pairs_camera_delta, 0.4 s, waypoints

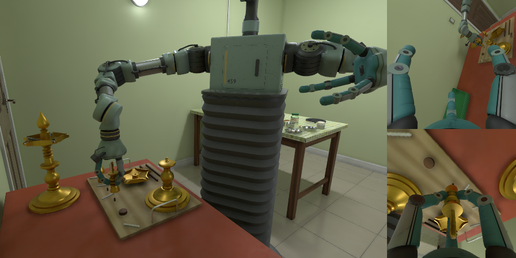R -273 175 760, -1 97 25, -77 -17 61, 22, tips 0 -18 145, 17 10 146, -17 10 146. L 267 -117 483, -98 5 19, 20 20 96, 142, tips 0 82 147, 71 -41 147, -71 -41 147. Base. Camera 459, 1 -97 -25

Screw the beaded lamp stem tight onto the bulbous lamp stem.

R: position x=+67 y=-87 z=-18 rotation rx=+0.1 ry=-28.3 rz=-7.4 grip=-15 thumb thumb_x=+0 thumb_y=+27 thumb_z=-17 index index_x=-34 index_y=-21 index_z=-28 middle middle_x=+34 middle_y=-19 middle_z=-27 | L: position x=+1 y=+0 z=+0 rotation rx=-0.1 ry=+0.0 rz=+0.0 | base forward=+0 left=+0 turn_left=+0.0
